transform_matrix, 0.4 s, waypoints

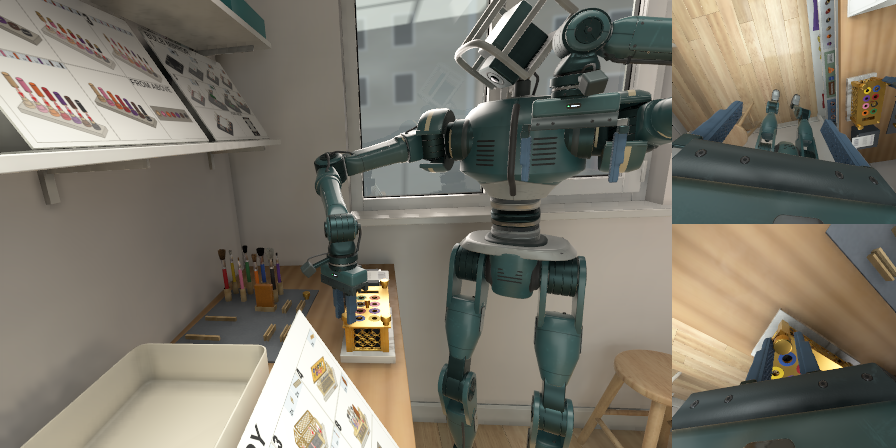R 480 -290 115, 0 -1 -100, -29 -96 1, 29. L 402 112 432, 0 0 -100, 0 -100 0, 110. Base. Camera 1093 108 517, -81 -54 -24, -54 84 -6
right matrix: 0.957 -0.291 0.004 0.480 -0.291 -0.957 -0.007 -0.290 0.006 0.005 -1.000 0.115; gripper: 0.029
left matrix: 1.000 0.002 0.001 0.402 0.002 -1.000 0.000 0.112 0.001 0.000 -1.000 0.432; gripper: 0.110
base: 0.000 0.000 0.000

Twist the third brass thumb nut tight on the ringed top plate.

right matrix: 0.828 -0.561 0.002 0.480 -0.561 -0.828 -0.006 -0.290 0.005 0.004 -1.000 0.116; gripper: 0.000
